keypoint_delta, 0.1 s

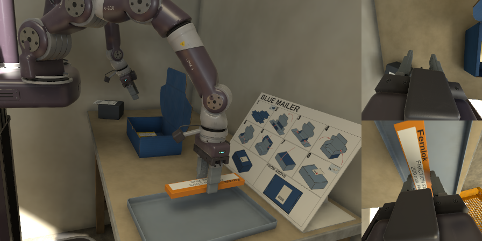R 96 353 632, 0 100 0, 42 1 -91, 44. L -204 286 1338, 40 87 30, 15 26 -95, 46. Base. Camera 1235, 2 29 96, 100 -8 0

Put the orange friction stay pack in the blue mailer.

R474466534496499490505499509 L499500500 B500500500
